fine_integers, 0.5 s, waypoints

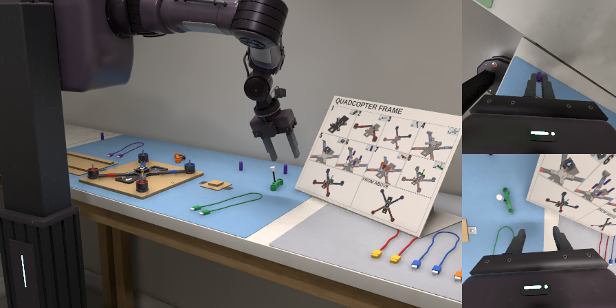R 338 -450 133, 29 -25 -92, -4 -97 25, 57. L 285 545 54, -1 0 -100, 95 32 0, 10. Base. Camera -895 -925 494, 86 44 -26, 46 -89 -1
33797,-45018,13289,28521,0,4368,5685,28464,54538,5450,-18332,-25455,36,1046,0,0,0

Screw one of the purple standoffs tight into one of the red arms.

33746,-45026,13303,28529,-2,4369,5685,30632,48504,10277,-17026,-26372,-9,0,8,-2,0
